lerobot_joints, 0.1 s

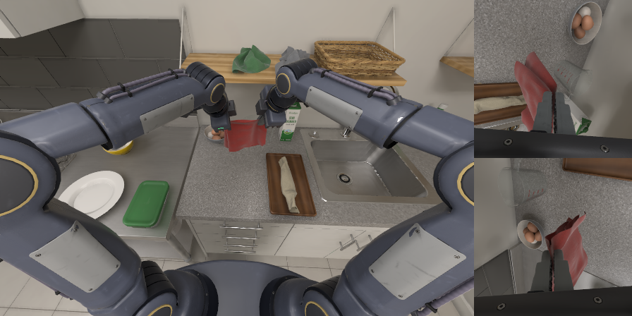R joints -18 20 13 83 -26 56 -69, 541 -52 343, 48 24 -84, -84 -17 -52, 3. L joints -35 17 -5 88 -29 54 -45, 525 63 343, 54 -13 -83, 84 17 52, 3. Torso joints 591. Base. Head 3 48. Camera 52 4 693, 67 3 -74, 5 -100 0
{"right_j1.pos": -18.2, "right_j2.pos": 20.2, "right_j3.pos": 12.7, "right_j4.pos": 82.8, "right_j5.pos": -26.1, "right_j6.pos": 56.0, "right_j7.pos": -68.9, "right_grip.pos": 3, "left_j1.pos": -34.5, "left_j2.pos": 16.8, "left_j3.pos": -4.5, "left_j4.pos": 88.4, "left_j5.pos": -29.3, "left_j6.pos": 53.9, "left_j7.pos": -44.7, "left_grip.pos": 3, "t1.pos": 591.0, "forward.pos": 0.0, "left.pos": 0.0, "turn_left.pos": 0.0, "pan.pos": 3.0, "tilt.pos": 47.8}

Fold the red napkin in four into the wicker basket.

{"right_j1.pos": -21.7, "right_j2.pos": 17.4, "right_j3.pos": 10.7, "right_j4.pos": 83.8, "right_j5.pos": -31.1, "right_j6.pos": 54.2, "right_j7.pos": -60.2, "right_grip.pos": 0, "left_j1.pos": -33.3, "left_j2.pos": 15.8, "left_j3.pos": -2.9, "left_j4.pos": 86.6, "left_j5.pos": -29.5, "left_j6.pos": 51.4, "left_j7.pos": -52.0, "left_grip.pos": 3, "t1.pos": 591.0, "forward.pos": 0.0, "left.pos": 0.2, "turn_left.pos": 0.0, "pan.pos": 2.9, "tilt.pos": 47.8}
